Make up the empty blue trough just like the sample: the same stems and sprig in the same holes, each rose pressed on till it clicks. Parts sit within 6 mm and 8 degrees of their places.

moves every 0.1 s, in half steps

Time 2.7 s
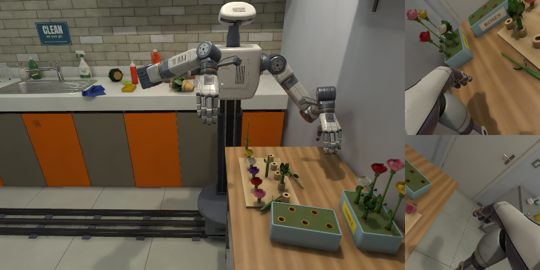C526 R507585461500600500494500400096t515488623i521606624m504606625r487607622l472604602e440565526 L627636492500600500506500600096t515512623i521394624m504394625r487393622l472396602e649633581

hold
Lm500502500
Li498500500m500519499r500511501l500502501
Li496500500m500544485r500542494l502524507
Li495500500m502555462r502563467l506554496
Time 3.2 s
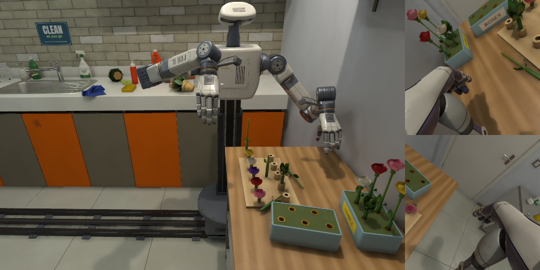C526 R507585461500600500494500400096t515488623i521606624m504606625r487607622l472604602e440565526 L627636492500600500506500600086t515512623i518395624m504428617r487423620l473411608e649633581

Lm502540456r503550448l507561468
Li498500500r502523457l505538455
Ll501511465
Lm500501494l500500486
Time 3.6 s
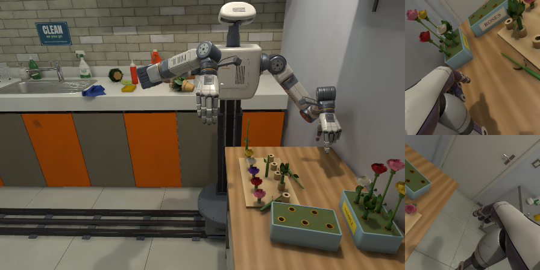C526 R507585461500600500494500400096t515488623i521606624m504606625r487607622l472604602e440565526 L627636492500600500506500600072t515512623i515395624m506457579r490461570l478462564e649633581

Lm500500495r500500498l501500497
R500496500 L500496500r500500498l501500498
R500484500e500484500 L500484500r500500498e500484500
R500468500e500468500 L500468500r500500498e499468502
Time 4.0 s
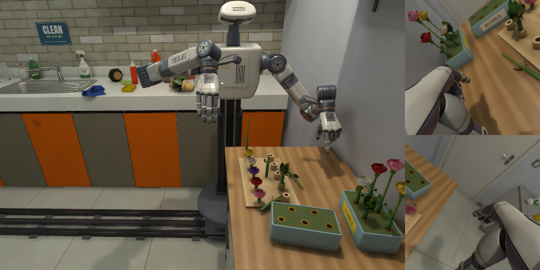C526 R507582461500600500494500400096t515488623i521606624m504606625r487607622l472604602e440564526 L627633492500600500506500600072t515512623i515395624m506456574r490461568l479462561e649632581

R500454500e500456500 L500454500l500500499e500456500
R499446502e501452498 L499446502l500499499e503452495
R500448500e501452498 L500448500r500499499e503454495
R500456500e500456500 L500456500l500499499e501458498
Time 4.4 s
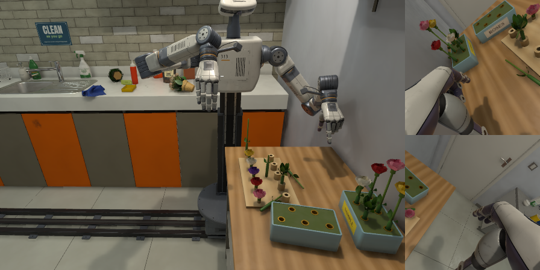C526 R507572461500600500494500400096t515488623i521606624m504606625r487607622l472604602e441554526 L627623492500600500506500600072t515512623i515394624m506456574r490460567l479461560e649622580

R500462500e500460500 L500462500r500499499e500460500
R500462500e500460500 L500462500e499460502
R500460500e500458500 L500460500e499458502
R500458500e500458500 L500458500e500458500
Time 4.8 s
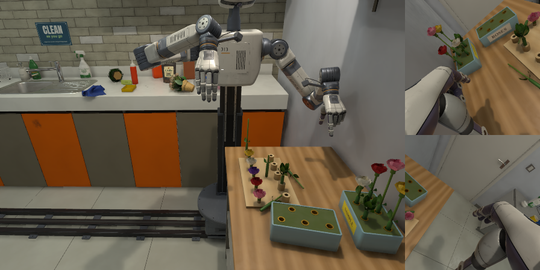C526 R507563461500600500494500400096t515488623i521606624m504606625r487607622l472604602e441545526 L627614492500600500506500600072t515512623i515394624m506456574r490460566l479461560e649614580

R500458500e500458500 L500458500e500458500
R500464500e500460500 L500464500e498460503
R500476500e497470501 L500476500e495466507
R500490500 L500490500
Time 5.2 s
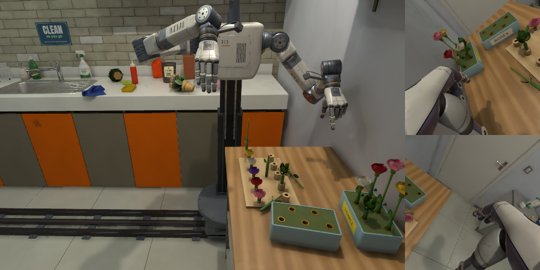C526 R507557461500600500494500400096t515488623i521606624m504606625r487607622l472604602e440537526 L627608492500600500506500600072t515512623i515394624m506456574r490460566l479461560e649605581

hold
hold
hold
hold
hold
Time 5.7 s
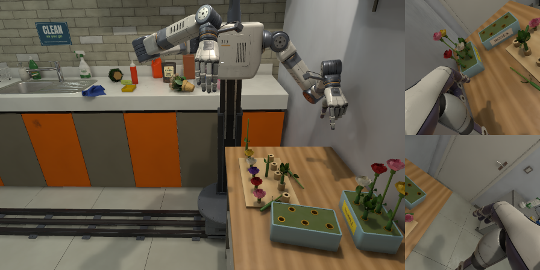C526 R507557461500600500494500400096t515488623i521606624m504606625r487607622l472604602e440537526 L627608492500600500506500600072t515512623i515394624m506456574r490460566l479461560e649605581

B500500495
B500500487
B500500477
B500500468
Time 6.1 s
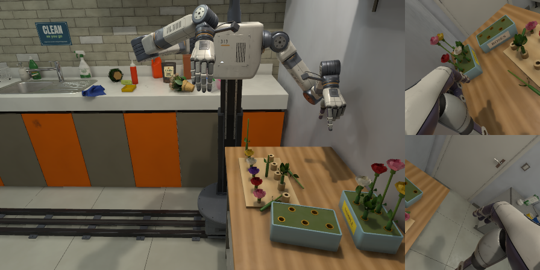C526 R502557462500600500491500400096t515488623i521606624m504606625r487607622l472604602e437537530 L623608489500600500509500600072t515512623i515394624m506456574r490460566l479461560e648605577

B500500460
B500500453
B500500446
B500500439
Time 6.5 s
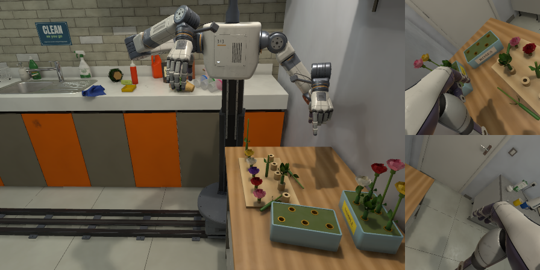C526 R481557469500600500477500403096t515488623i521606624m504606625r487607622l472604602e426537545 L604608478500600500523500597072t515512623i515394624m506456574r490460566l479461560e641605562

B500500434
B500500429
B500500424
B500500422
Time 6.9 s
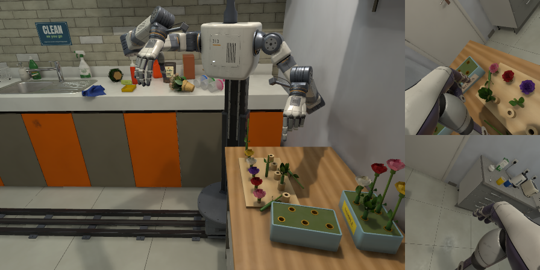C526 R451557485500600500457500410096t515488623i521606624m504606625r487607622l472604602e414537570 L574608468500600500543500590072t515512623i515394624m506456574r490460566l479461560e628605542

B500500419
B500500418
B500500419
B500500419
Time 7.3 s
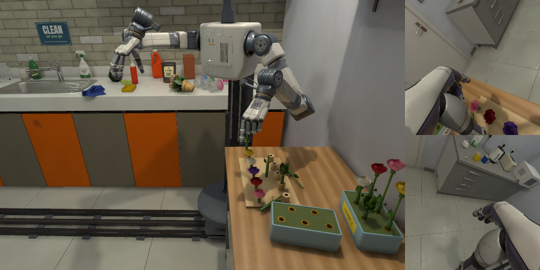C526 R422557511500600500436500423096t515488623i521606624m504606625r487607622l472604602e407537603 L537608464500600500564500577072t515512623i515394624m506456574r490460566l479461560e608605522

B500500422
B500500424
B500500428
B500500433
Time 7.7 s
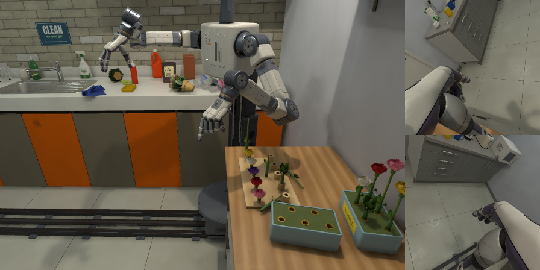C526 R402557541500600500420500440096t515488623i521606624m504606625r487607622l472604602e408537633 L502608469500600500580500560072t515512623i515394624m506456574r490460566l479461560e585605509

B500500439
B500500446
B500500452
B500500460
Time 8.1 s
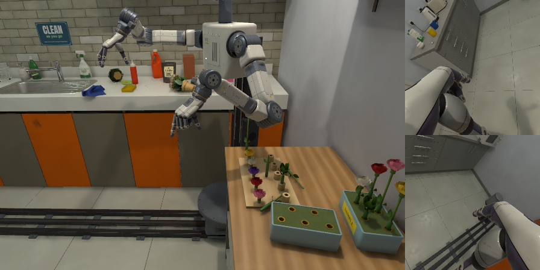C526 R391557565500600500411500454096t515488623i521606624m504606625r487607622l472604602e414537655 L478608477500600500589500546072t515512623i515394624m506456574r490460566l479461560e567605503

B500500468
B500500476
B500500485
hold
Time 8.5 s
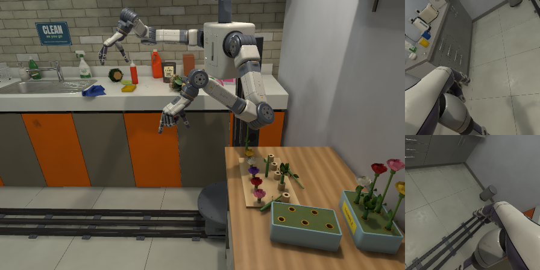C526 R388557577500600500408500461096t515488623i521606624m504606625r487607622l472604602e417537665 L468608482500600500592500539072t515512623i515394624m506456574r490460566l479461560e558605501

hold
hold
hold
hold
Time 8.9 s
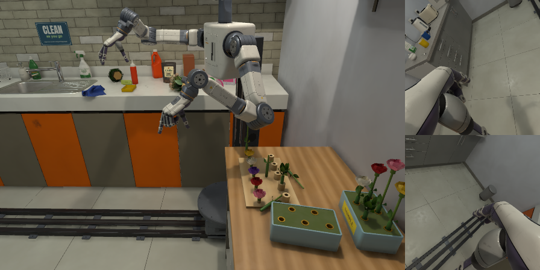C526 R388556577500600500408500461096t515488623i521606624m504606625r487607622l472604602e417536665 L468608482500600500592500539072t515512623i515394624m506456574r490460566l479461560e558605501

hold
L518504498t500489501i500511501
L539510493503502499500
L567512490506504502500t500486501i500513501
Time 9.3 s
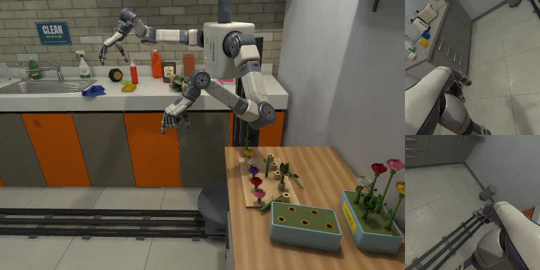C526 R388557577500600500408500461096t515488623i521606624m504606625r487607622l472604602e417536665 L472609481500600501592499538058t515504624i515404625m506456574r490460566l479461560e562605503

L588508488508506503500t500488500i500513500
L604498486508508503500t500487500i500513500
L611488483508508503500t500488500i500512500e572498544
L611484483509506501500t500489500i500512500e560498543
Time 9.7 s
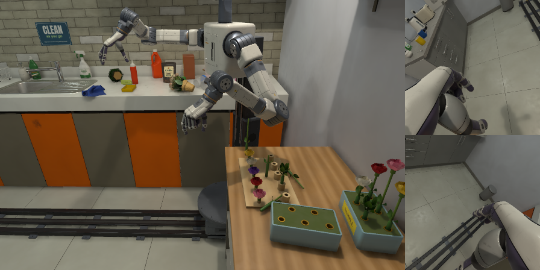C526 R388556577500600500408500461096t515488623i521606624m504606625r487607622l472604602e417537665 L492608479498600506594500533036t515489624i515419625m506456574r490460566l479461560e578605511

L609480482509506501500t500490500i500512500e552496538
L608476484509508501500t500491500i500512500e545492530
L608474484509508501500t500491500i500507500e544486525
L608476484512508501500t500491500i499505500e560468519
